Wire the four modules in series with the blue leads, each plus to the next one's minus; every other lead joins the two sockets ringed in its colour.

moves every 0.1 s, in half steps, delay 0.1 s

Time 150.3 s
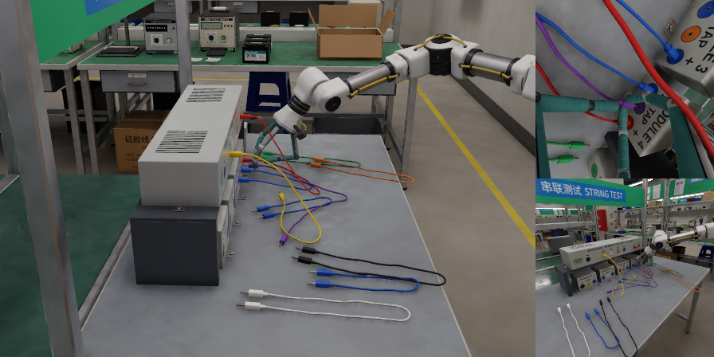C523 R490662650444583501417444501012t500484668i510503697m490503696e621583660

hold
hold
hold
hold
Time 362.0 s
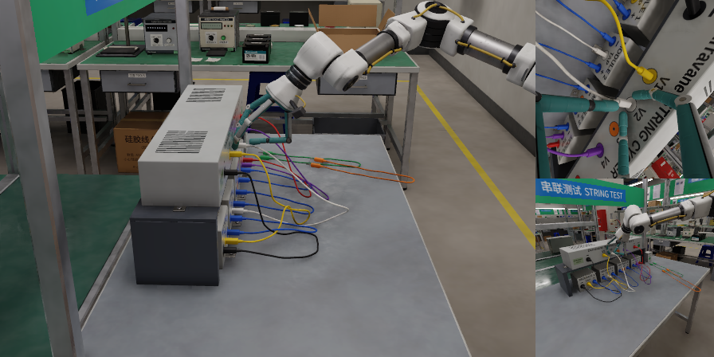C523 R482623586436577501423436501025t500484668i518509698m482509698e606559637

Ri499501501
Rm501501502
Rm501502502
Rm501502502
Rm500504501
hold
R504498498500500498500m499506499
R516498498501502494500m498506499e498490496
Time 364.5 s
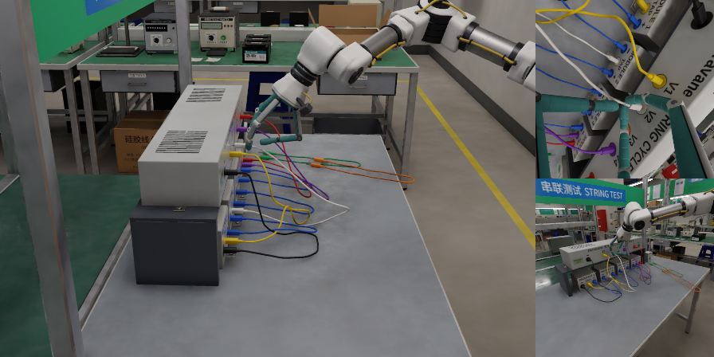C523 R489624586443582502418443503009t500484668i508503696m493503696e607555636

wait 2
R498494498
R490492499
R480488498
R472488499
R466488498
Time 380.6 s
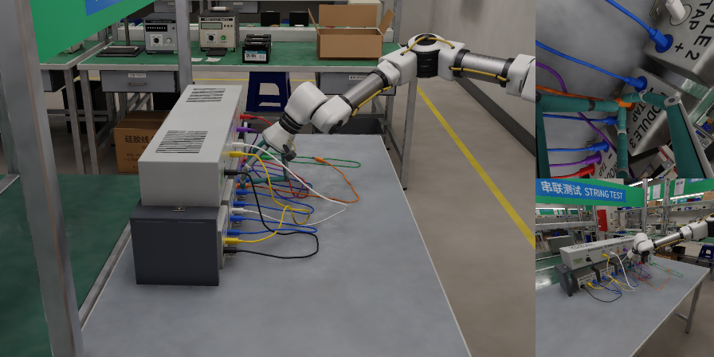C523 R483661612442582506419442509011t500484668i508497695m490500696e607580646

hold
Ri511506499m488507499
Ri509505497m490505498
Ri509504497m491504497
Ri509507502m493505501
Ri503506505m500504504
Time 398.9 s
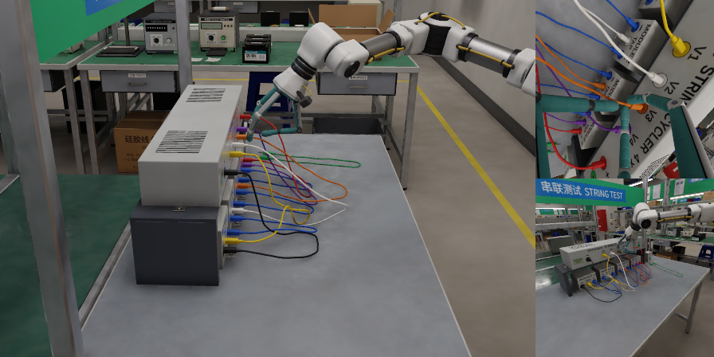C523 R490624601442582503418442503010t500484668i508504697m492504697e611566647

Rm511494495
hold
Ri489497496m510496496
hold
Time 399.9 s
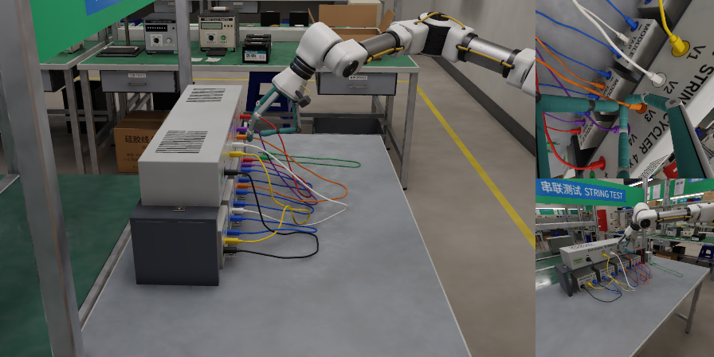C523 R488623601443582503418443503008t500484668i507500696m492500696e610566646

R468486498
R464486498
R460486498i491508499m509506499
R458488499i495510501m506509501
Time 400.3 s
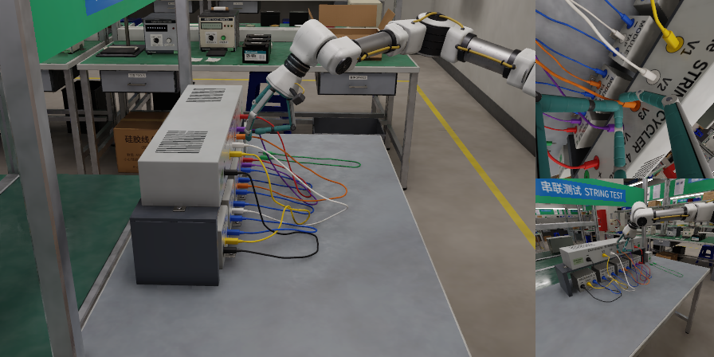C523 R485622601443582503418443503014t500484668i507490693m492491693e607566642

R464490500m505510501
Ri492510501m508509501
Rm508512501
hold
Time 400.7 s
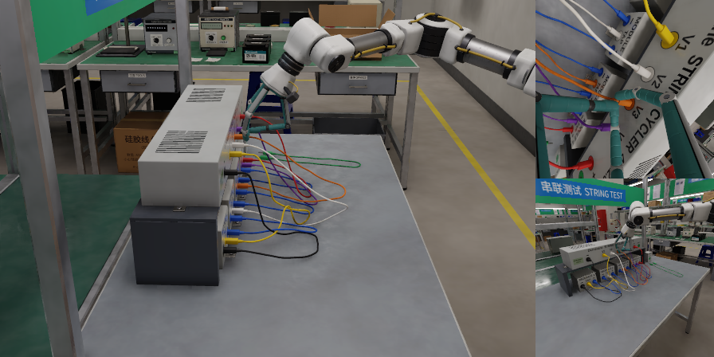C523 R482621601444583503417444503023t500484668i507482691m492482691e605566640

hold
hold
R488496499
R500498500
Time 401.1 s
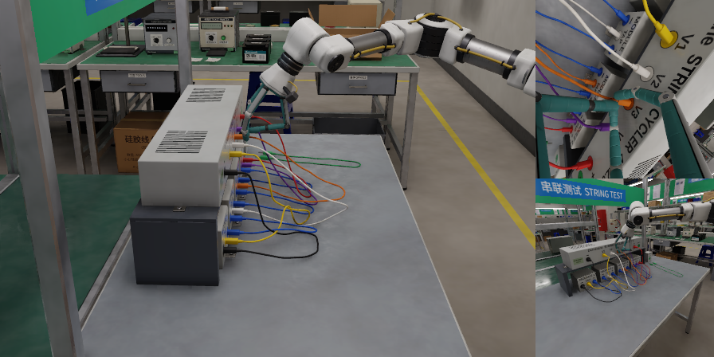C523 R482621601444583503418444503023t500484668i507482691m492483691e605566640

R514502500
R526504499e523498527
R534506498
R527504497
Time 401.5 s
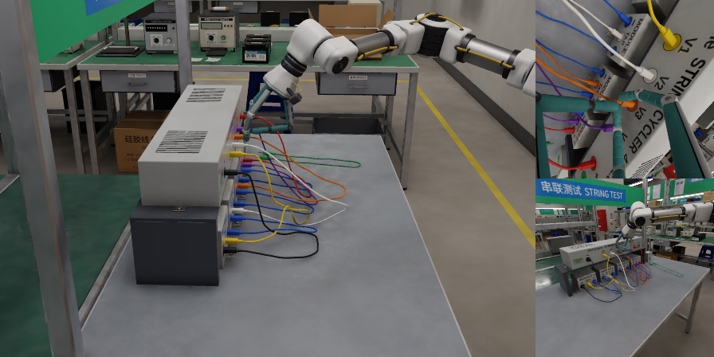C523 R485622601443582503418443503012t500484668i507493694m492493694e608566643

Ri490503498m509502498
R510498497i490497496m511497496
Ri490498497m510497496
Ri491500497m509499496
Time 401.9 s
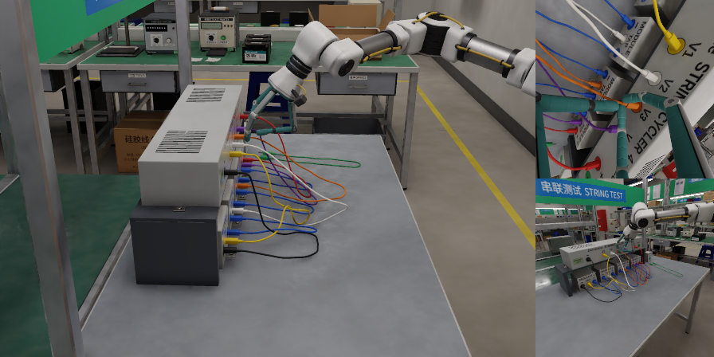C523 R487623601442582503418442503008t500484668i507498696m492498695e609566645

Ri492501498m509500497
Ri505503499m495503499
R504496498i505502499
Ri506501498m494501498
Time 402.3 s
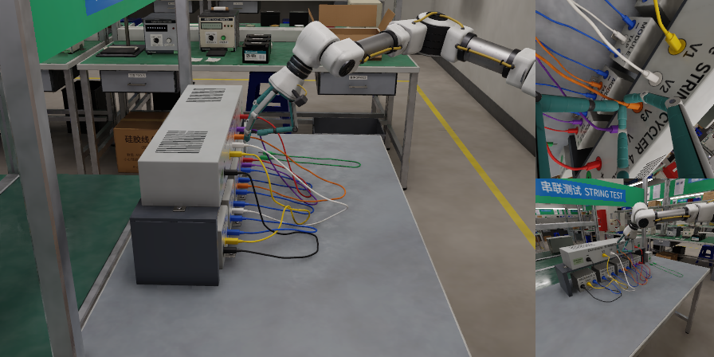C523 R487623601443582503418442503013t500484668i511501695m488501694e609566645

Ri508504501m492504501
Ri507507503m494507503
Ri502507503m499506503
Ri500505502m501504502
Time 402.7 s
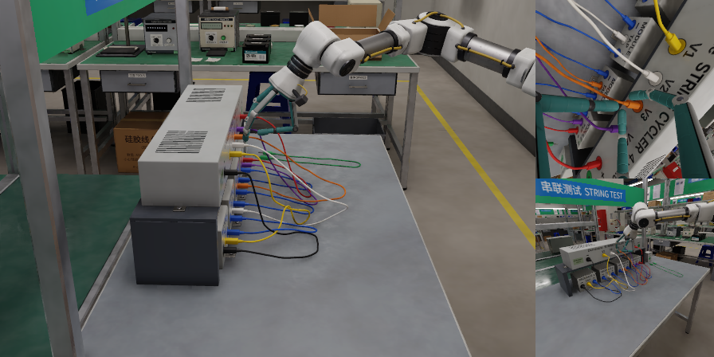C523 R487623601443582503418442503024t500484668i518507697m482507697e610566645

Ri499502502m501502502
Ri500501502m499502502
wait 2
R516478498
R532458504
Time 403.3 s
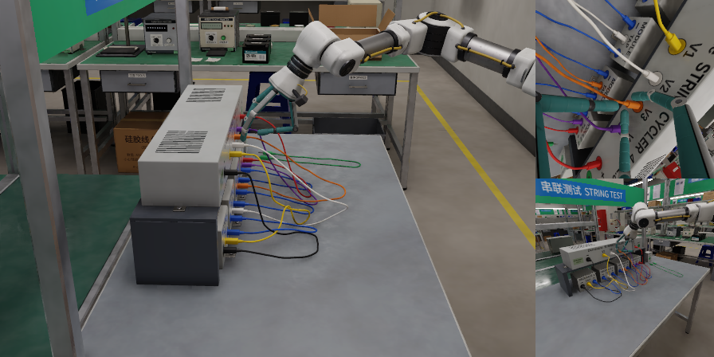C523 R488623601443582503418443503024t500484668i517509700m482510699e610566645

R557438526
R576436555
R579452589e578496573
R572472617e584510576
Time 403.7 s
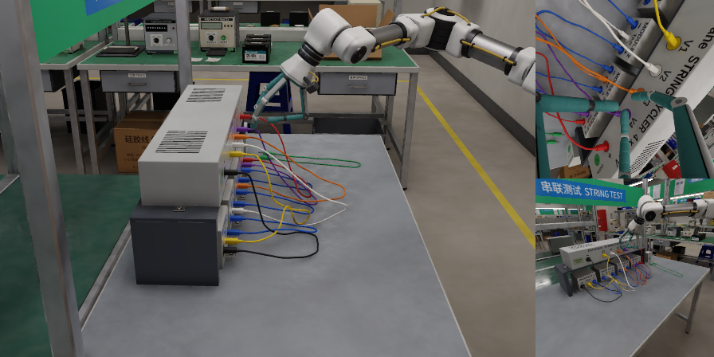C523 R498613610442581503419442503024t500484668i517509700m482510699e618563653

R557490637500502500500e585518572
R544500646500506500500
R534504649500508500500
R528508650500510500500
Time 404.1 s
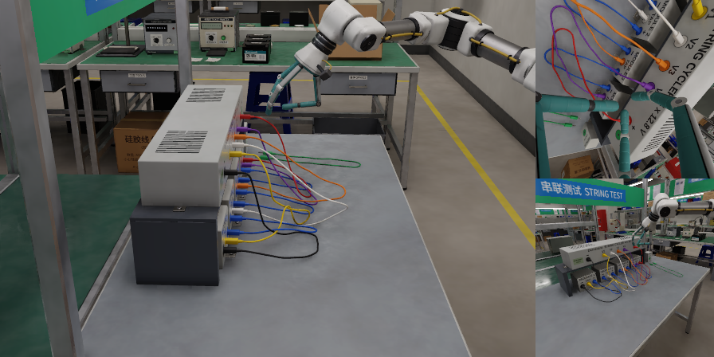C523 R505613633442581504419442506024t500484668i517509700m482510699e631566663

R522518649500512498500e548524536
R520526649502514500500
R516542645502516500500
R513556640502516500500
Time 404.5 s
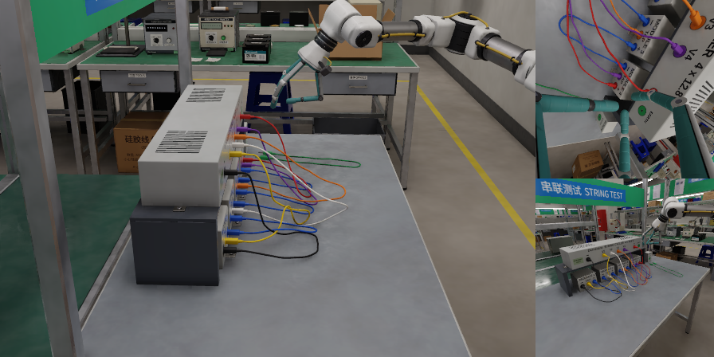C523 R507618656443582508419442512024t500484668i517509700m482510699e638571668

R509574634500516500500
R504584625500514500500e511534511
R505592621500514500500e507532509
R503594615502512500500e500528504
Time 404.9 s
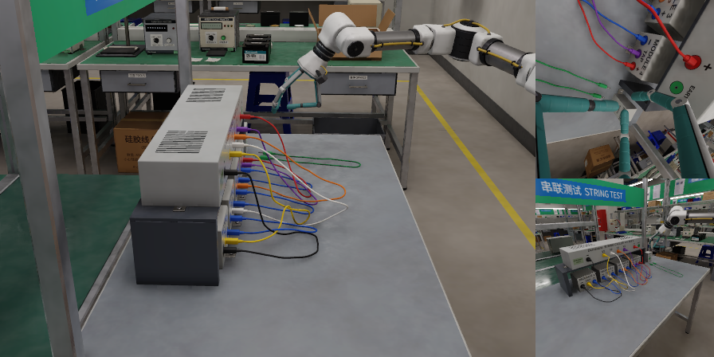C523 R508630674444582511420443517024t500484668i517509700m482510699e641576671

R503582599
R503564579
R504540551
R503520525500502500500
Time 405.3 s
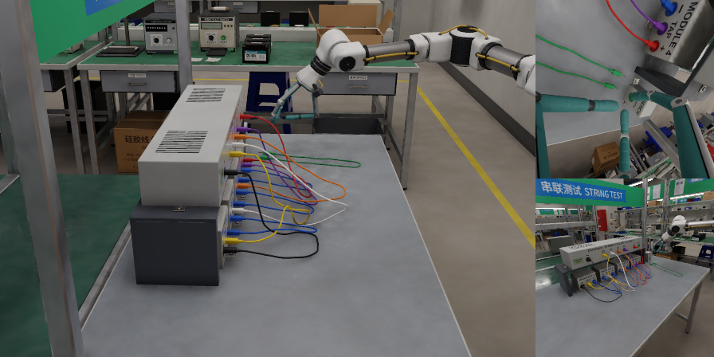C523 R508641688444582514421442520024t500484668i517509700m482510699e642579671

hold
hold
hold
R494518503
R485542508
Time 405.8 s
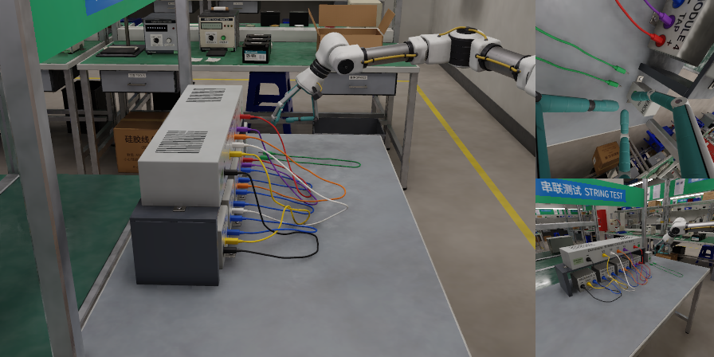C523 R508643689444582514421442520024t500484668i517509700m482510699e641580671

R474580513502502500500
R470606517
R474612513e450536476
R483602510
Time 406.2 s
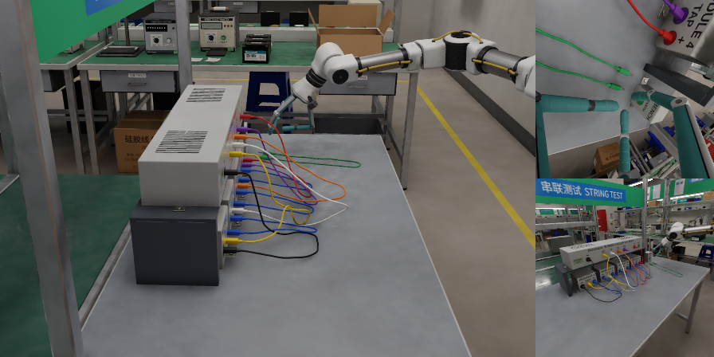C523 R503657692445582515421443521024t500484668i517509700m482510699e635584669

R492578503
R498556500
R502534498
hold
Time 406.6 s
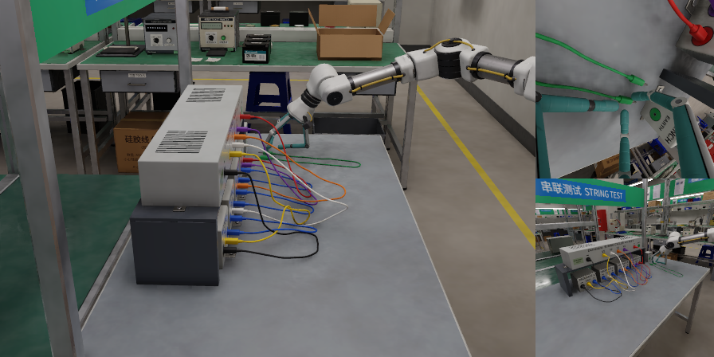C523 R502668693444582515421442521024t500484668i517509700m482510699e632588667

hold
hold
Ri493497500m505497501
Ri498499500m512493496
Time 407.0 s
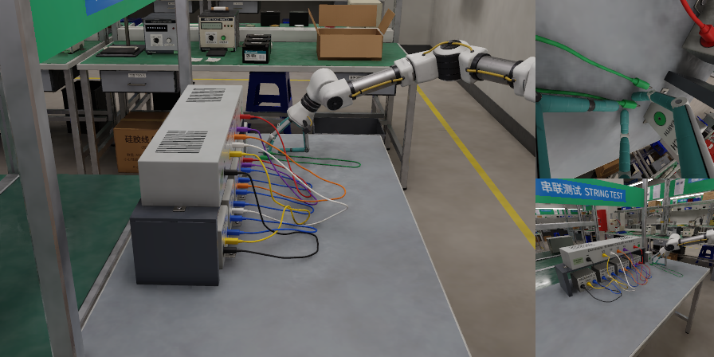C523 R502669693444582515421442521021t500484668i515509700m485509700e632588667

Ri488493496m512493496
Rm512493496
Rm512494495
hold
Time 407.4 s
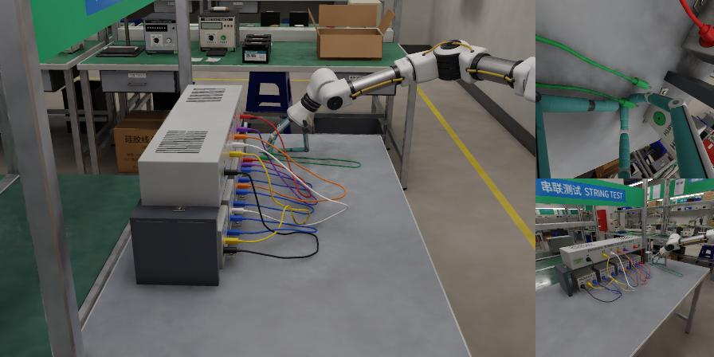C523 R502669693444582515421442520013t500484668i513506699m492503697e632588667

Ri491497497m511496495
Rm509498497
Ri490496497m508499497
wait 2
R502478496m508500498
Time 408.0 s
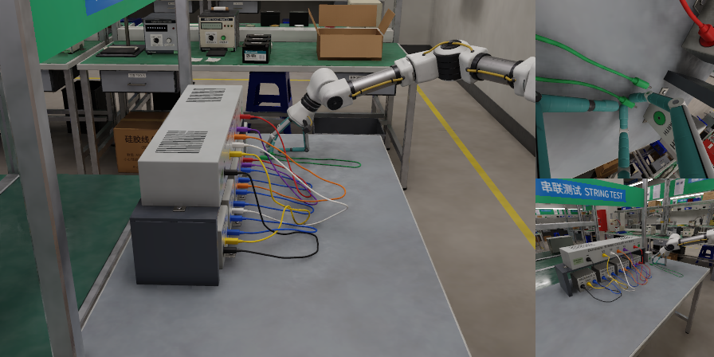C523 R502669693444582515421442520012t500484668i513506699m493502695e632588667

R504452496
R504414496
R512386497e515460506
R531374495m508501498e530462515
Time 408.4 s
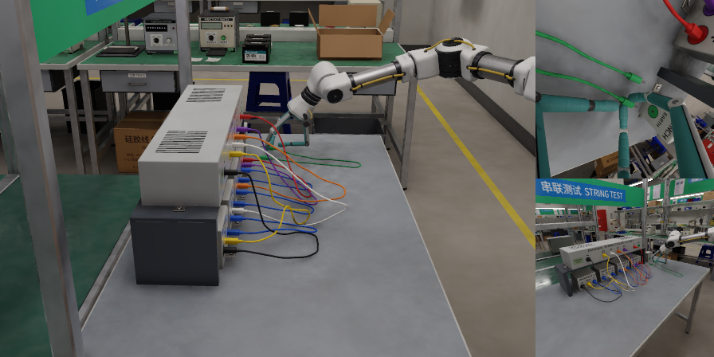C523 R503657693444582515421442521012t500484668i513506699m493502696e634585668

R551378494i491496497e548464523
R571408494
R579440495
R573468494
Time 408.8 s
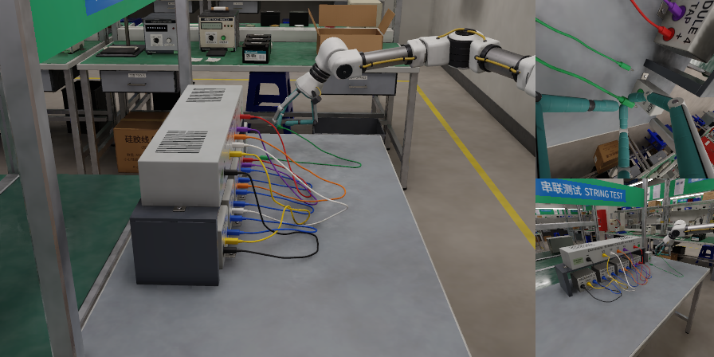C523 R511644693444582515421442520012t500484668i513505699m493502696e644581673

R561486495
R539492496
R523496496
hold
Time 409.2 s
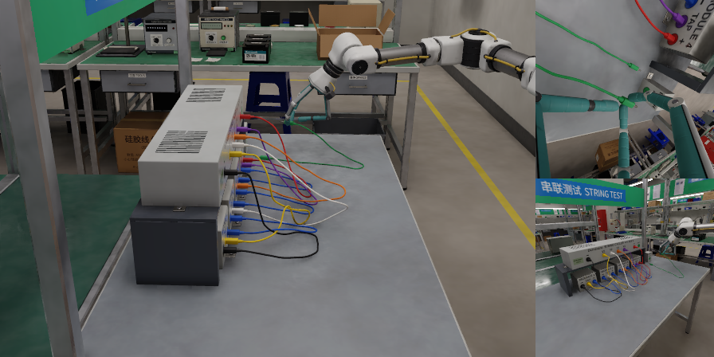C523 R518643692444582515421442520012t500484668i513505699m493502696e652582675

hold
hold
hold
B501499500
B509495500
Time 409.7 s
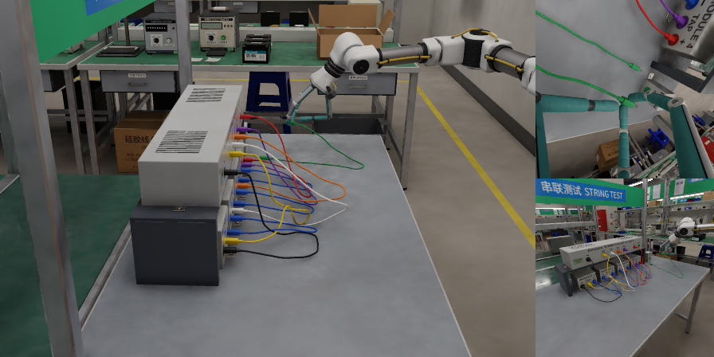C523 R519643692444582515421442520012t500484668i513505699m493502696e652582676

B521488500
B532482501
B533480501
B525485500
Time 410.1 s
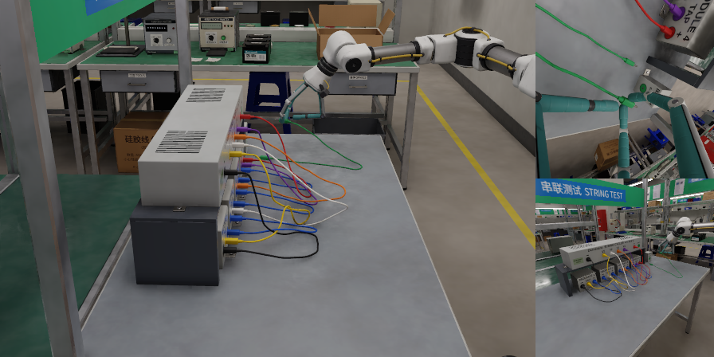C523 R509643697444582515421442520012t500484668i513505699m493502696e641582682

hold
hold
hold
hold
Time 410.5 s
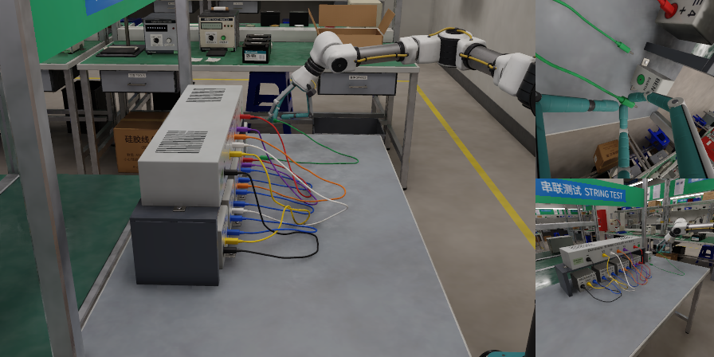C523 R506643701444582515421442521012t500484668i513505699m493502696e639582684

hold
hold
hold
hold
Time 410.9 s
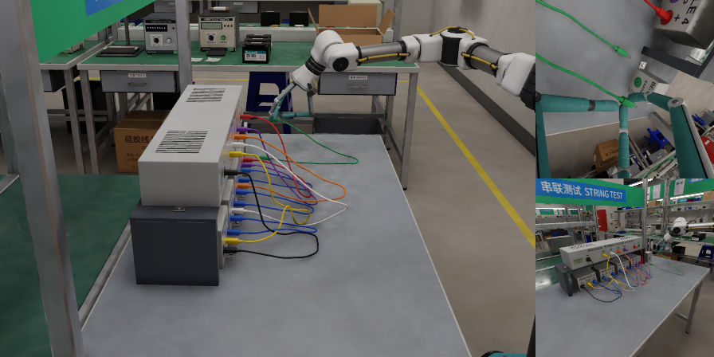C523 R505642700444582515421442520012t500484668i513505699m493502696e639582684

hold
hold
R501506494
R497520492500496500500
